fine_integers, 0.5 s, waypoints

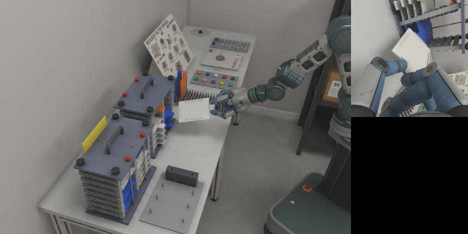R 490 -452 153, 44 -73 -53, -61 -67 42, 22, tips 0 -19 159, -7 0 143, 0 22 157, 23 0 99. Base. Camera 1333 257 951, -52 -59 -62, -75 66 1
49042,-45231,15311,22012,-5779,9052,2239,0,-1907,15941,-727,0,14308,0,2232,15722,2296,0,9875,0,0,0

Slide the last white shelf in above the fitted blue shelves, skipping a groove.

53212,-45400,14996,19135,-10572,13500,756,0,-298,15160,434,0,15188,0,178,14680,2318,0,9830,1,-4,-1
